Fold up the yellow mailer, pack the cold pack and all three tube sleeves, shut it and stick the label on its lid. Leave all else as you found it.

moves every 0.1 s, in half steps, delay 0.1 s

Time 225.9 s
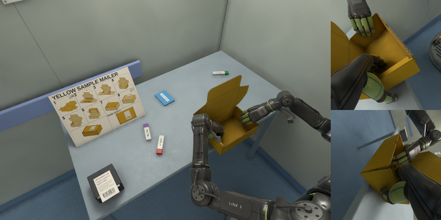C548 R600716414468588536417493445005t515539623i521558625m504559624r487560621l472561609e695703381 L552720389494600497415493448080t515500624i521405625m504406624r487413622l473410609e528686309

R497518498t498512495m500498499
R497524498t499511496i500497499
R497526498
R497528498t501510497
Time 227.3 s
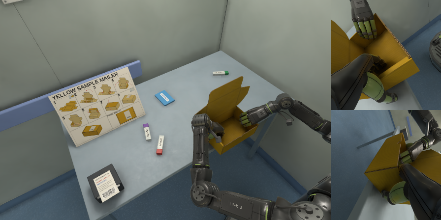C548 R600720414470588536416494446004t512539623i521557625m504558624r487559621l472560609e695704381 L551719388494600496415492448077t515499625i521407626m504407625r487413622l473410609e527685309

R498512496497502488500i498480490r501496499 L490428503502500494500t500503500
R499510494497502488500r501495499 L493416495502500497500r500493500
Rr500496499l499499500 L497438490
Ri496479490
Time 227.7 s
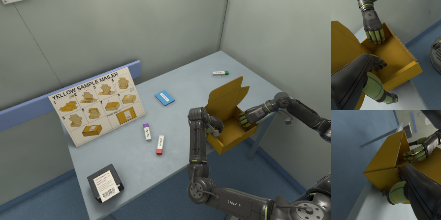C548 R600720414476590536415499447003t512540623i523557625m505558624r488558621l473559609e693703383 L549703388497600498415496448083t515502625i521404625m504404626r487404622l473403606e525679310

hold
R501498498500500500500r501495498l501498500 L501498498
hold
hold
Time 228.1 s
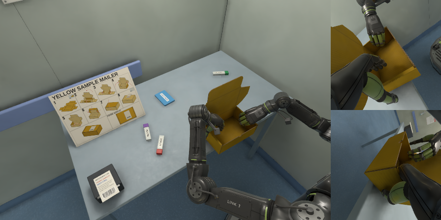C548 R600719414476590537415499447003t512540622i516558624m504558624r488558621l472558609e693703383 L549702388497600497415496448083t515502625i521404625m504404626r487403622l473403606e525679310

hold
Ri504477489m500490495l499499500
Ri504478490
R501500498t507531484i503482492m500492496r500497499 L501484498504500498500
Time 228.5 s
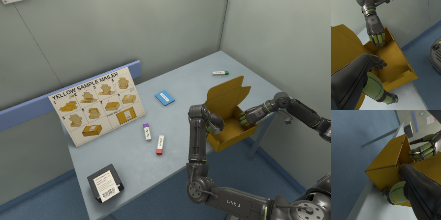C548 R600720414476590537415499447003t512540622i517558625m504558624r488558621l472557609e693703383 L549702388497600497415496448083t515502625i521404625m504404626r487403622l473403606e524679310

R503502500500502497500t506528486i503483493m501493497 L502462497506500495500t500498500i500502500m500502500r500502500l500502501
R496502509498502496500t506532483i502481491m501492496l500499500 L492456487506490495500t500492500i500507500m500506500r500506500l500508503
R486504527t507535480i500479491m501491496r500496499 L476466478506476495500t500486501i500507501m500504500r500506500l500505502
R478504538t506538477i498478489m500490495 L465476473506466495500t500496500i500505500m500505500r500505500l500503501
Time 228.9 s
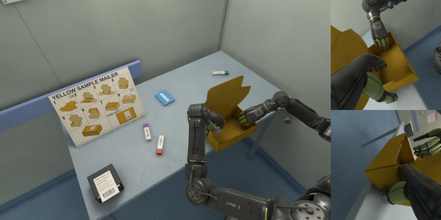C548 R599719417478591536415500448003t513540623i522558625m504558624r488558621l472557609e690702384 L547695385501600502419502441070t515494625i521410626m504409626r487409622l473409608e522678306

R475504541i498479490 L461478472505464496500t500498500i500503500m500505500r500505500l500503501
R476504544r500495498 L464476472505464496500t500500499
R476504544500500500500 L465476473505464496500t500492500i500504500
R477504543 L469480468505464496500t500501500i500499500m500501500
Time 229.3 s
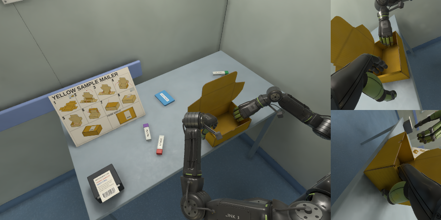C548 R593720426478591536415500448003t514540623i521558625m504558624r487557621l472557609e683698388 L539690380502600507438507422062t515490625i521414626m504413626r487413622l473411609e518679294

R475504541 L475484460505466496500t500502500i500501500
R484502530 L481490454505466496500
Rt505537478i498478490r501495498 L486492451505464496500i500501500
L489492450505464496500
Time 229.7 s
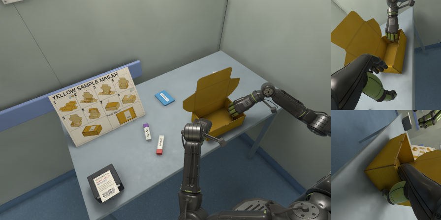C548 R589720432478591536415500448003t514540623i522558625m504558624r487557621l472557609e678696390 L534688371503599512461512408063t515492625i521415626m504414626r487413622l473412609e515679279

R503504500 L489492450505466496500
R503504500 L489492450505466496500
L489492450505464496500
L493494465504474498500
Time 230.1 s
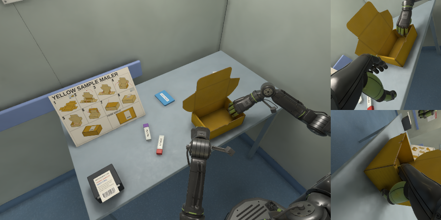C548 R589719432478590536415500448003t514540623i524558625m504558624r488557621l472557609e678696390 L531686360502599517487517402063t515492625i521415626m504414626r487413622l473412609e514676262

Rt504537478l501499499
L503498500
hold
hold
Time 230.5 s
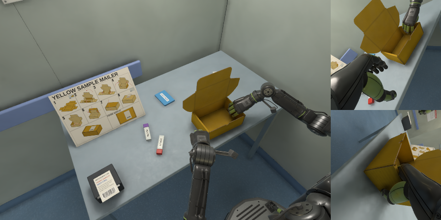C548 R589719432478591536415500448003t514540623i524558625m504558624r488557621l473557609e678696390 L531686359501598517492517402063t515492625i521415626m504414626r487413622l473412609e514675260

hold
L502498497
L503496495
Rt503537478 L503496495
L504496498
hold
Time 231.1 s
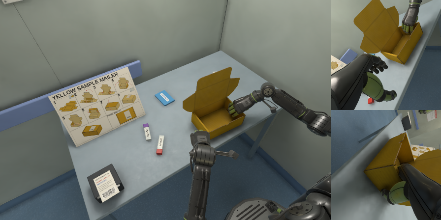C548 R589719432478591536415500448003t514540623i524558625m504558624r488557621l473557609e678696390 L531686358501598517491517402063t515492625i521415626m504414626r487413622l473412609e514675259

hold
R503504500500498500500
R506504499500492500500
R506504499500486500500
R506504499498488499500
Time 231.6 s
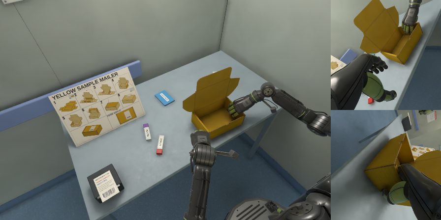C548 R590719432476590536416500445003t514540623i524558625m504558624r488557621l473557609e678695390 L531686358501598517491517402063t515492625i521415626m504414626r487413622l473412609e514675259

Rt502537479i496477489m501490495r501495498l501499500
hold
hold
hold
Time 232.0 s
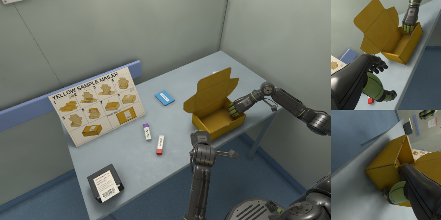C548 R590720432475591534419500442003t512541623i517559625m504558624r488557621l473557609e678695391 L531686358501598517491517402063t515492625i521415626m504414626r487413622l473412609e514675259

hold
Rt501520491i502488495m501494497r500497499
Rt501500500i501500500m500499500r500499500l500501500
Rt500498500i499502500m500502500r500502500l500502500
Rt500496500i499504500m500504500r500504500l500505500
Rt500488500i499510500m500511500r500512500l501509500
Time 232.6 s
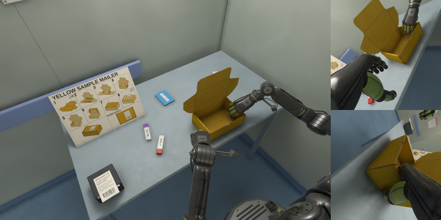C548 R590720432475591534419500442008t512538623i517561625m504560624r488558621l473558609e678695391 L531686358501598517491517402063t515492625i521415626m504414626r487413622l473412609e514675259

Rt502484501i501513500m500513501r500511500l500509500
Rt502489501i502506500m500506501l499510500
Rt502496501i503500500
R503500500502500501500
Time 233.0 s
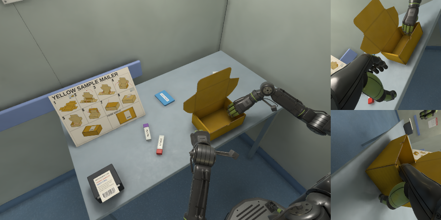C548 R590720432476591534419500442033t514523624i519572625m504571625r488570621l473570609e678695391 L531686358501598517491517402063t515492625i521415626m504414626r487413622l473412609e514675259

hold
R503486500495502497500t500492500i501508500m500508500r500508500l500508500
R503462500485506490500
R501440498478508487500
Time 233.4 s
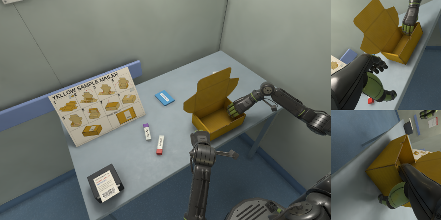C548 R590718432478592532418500443040t515520624i521574625m504574625r488575621l472577609e676692392 L531686358501598517491517402063t515492625i521415626m504414626r487413622l473412609e514675259

R502434497474508484500
R502440497474508484500
R502446497476510485500
R502448497476512485500
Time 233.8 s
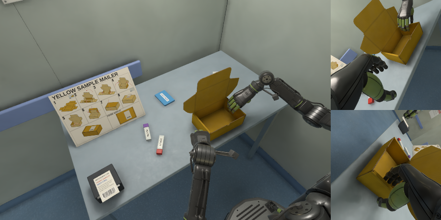C548 R591706431491598515414500449047t514516624i521578625m504578625r488578621l472580609e669683398 L531686358501598517491517402063t515492625i521415626m504414626r487413622l473412609e514675259

R503450500476512485500
R513456506481516492500t501492500i500507500m500508500r500508500l501506501
R530468514491524499500
R542476520498532503500t500494500
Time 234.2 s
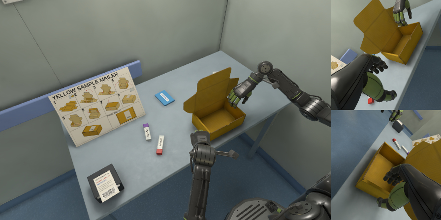C548 R592696431499600500409500459056t515512624i521582625m504582625r488583621l473585610e667677400 L531686358501598517491517402063t515492625i521415626m504414626r487413622l473412609e514675259

R544478524500534507500i500502500l500502499
R544476524501534506500
R543478523501534506500
R541480512501534506500
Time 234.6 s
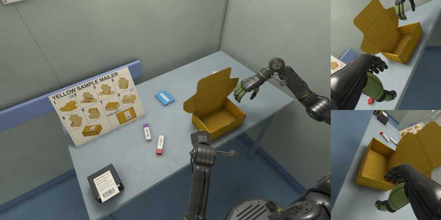C548 R601692436495600501401496484063t515508624i521585625m504586625r488586621l473587609e677680400 L531686358501598517491517402063t515492625i521415626m504414626r487413622l473412609e514675259

R541486495499534504500
R541490477499534504500
R540494467501534506500
R539496462501534506500
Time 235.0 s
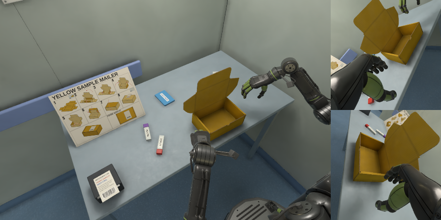C548 R609689434492600503401492509063t515508624i521585625m504586625r488586621l473588609e688686396 L531686358501598517491517402063t515492625i521415626m504414626r487413622l473412609e514675259

R539496459499534504500
R538496461499532504500e539528473
R537494462499532504500
R538494461499534504500
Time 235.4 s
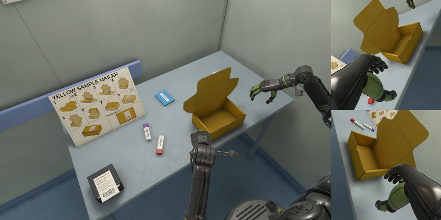C548 R617688426489599507407487534063t515508624i521585625m504586625r488586621l473588609e698692391 L531686358501598517491517402063t515492625i521415626m504414626r487413622l473412609e514675259

R539496462499534504500
R539496462499534504500
R538496461499534504500
R529496469499526504500
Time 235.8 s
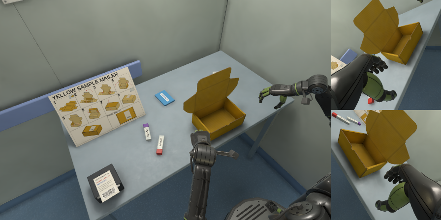C548 R625687418487599510419484557063t515508624i521585625m504586625r488586621l473588609e705696385 L531686358501598517491517402063t515492625i521415626m504414626r487413622l473412609e514675259

R515498486
R504498498500502500500
R500498500
hold
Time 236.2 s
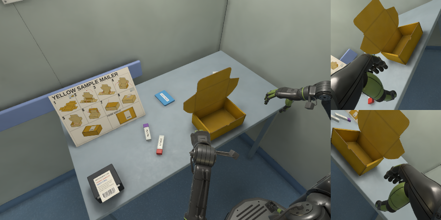C548 R628687416486598511425482563063t515508624i521585625m504586625r488586621l473588609e707696384 L531686358501598517491517402063t515492625i521415626m504414626r487413622l473412609e514675259

L486498500499508502500t500513500i500487500m500488500r500488500l499489496
L458496504496522502500t500520498i500482499m500480499r500480500l500488495
L437496509493530503500m500483499l500489495
L432496513490534503500i500492498l500493496
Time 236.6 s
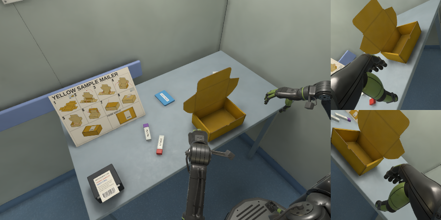C548 R628687415486598511425482563063t515508624i521585625m504586625r488586621l473588609e707696384 L525686359502599515481515403094t515508624i521400625m504398625r487397622l473402606e513674262

L432496513489534505500l499495497
L433496511492534504500t500501500
L431496510492534504500
L431496510491536506500
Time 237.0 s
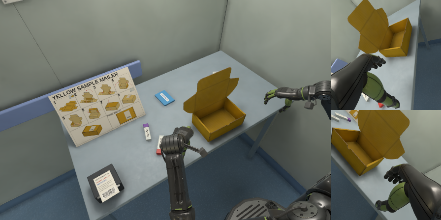C548 R628687416486598511425482563063t515508624i521585625m504586625r488586621l473588609e706696384 L510686361503600508457508410096t515513623i521394624m504394625r487394622l473399604e512672275

L433494511493536507500
L433496511494534505500
L448496507494526505500
hold
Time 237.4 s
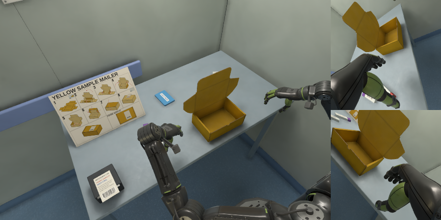C548 R628687416486598511425482563063t515508624i521585625m504586625r488586621l473588609e707696384 L495685363501600501435502424096t515512623i521394624m504394625r487394622l473399604e511666290

L497496498499502502500
hold
hold
hold
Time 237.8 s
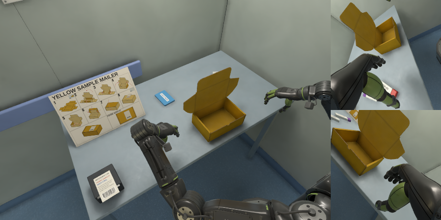C548 R628687415486598511425482563063t515508624i521585625m504586625r488586621l473588609e707696384 L493685363500600500433500426096t515512623i521394624m504394625r487394622l473399604e511665291

hold
hold
B504501498
B513502494
B524504488
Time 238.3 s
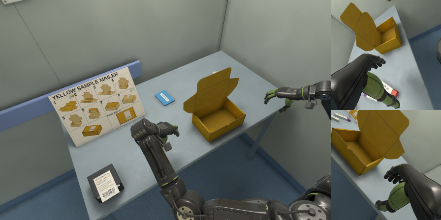C548 R628687417486598512425482564063t515508624i521585625m504586625r488586621l473588609e706696385 L493684365500600501433500426096t515512623i521394624m504394625r487394622l473399604e510665293

B535506483
B544507478
B551507475
B555508473
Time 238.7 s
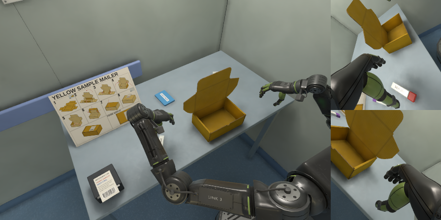C548 R624687432487598512429482568063t515508624i521585625m504586625r488586621l473588609e700696395 L486685389500600500428500431096t515512623i521394624m504394625r487394622l473399604e499665316

B558509472
B559508471
B557508471
B553508473
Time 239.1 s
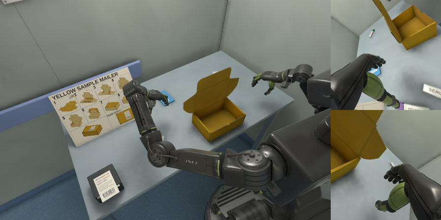C548 R620687453488598513435482574063t515508624i521585625m504586625r488586621l473588609e693696410 L479685422501600500422500437096t515512623i521394624m504394625r487394622l473399604e486665348

B547507476
B539506481
B530505486
B520503491
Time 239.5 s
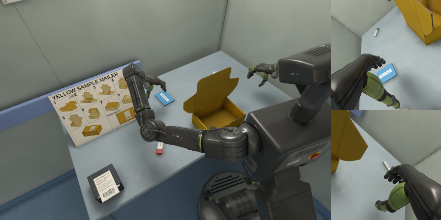C548 R619687468489598514440482578063t515508624i521585625m504586625r488586621l473588609e690696420 L477685446500600500419500442096t515512623i521394624m504394625r487394622l473399604e479665370

B509501495
hold
hold
hold
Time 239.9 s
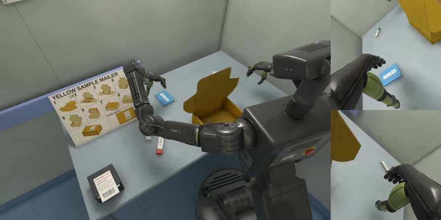C548 R620687469489598514440482578063t515508624i521585625m504586625r488586621l473588609e689696421 L477685448500600500418500442096t515512623i521394624m504394625r487394622l473399604e478665373

hold
hold
hold
hold
